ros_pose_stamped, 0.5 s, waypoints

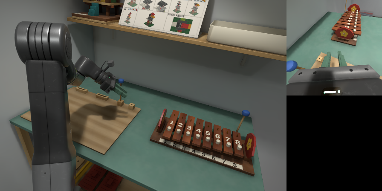R 575 90 167, 36 -71 -60, -89 -45 0, 23. Base. Camera -81 -255 606, 80 30 -51, 40 -91 9
pose: {position: {x: 0.5754, y: 0.0898, z: 0.1673}, orientation: {x: 0.761, y: -0.470, z: 0.381, w: 0.235}}
gripper: {position: 0.0228}
base: {forward: 0.0000, left: 0.0000, turn_left: 0.000}

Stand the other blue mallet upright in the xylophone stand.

pose: {position: {x: 0.6081, y: 0.1862, z: 0.1613}, orientation: {x: 0.778, y: -0.433, z: 0.397, w: 0.221}}
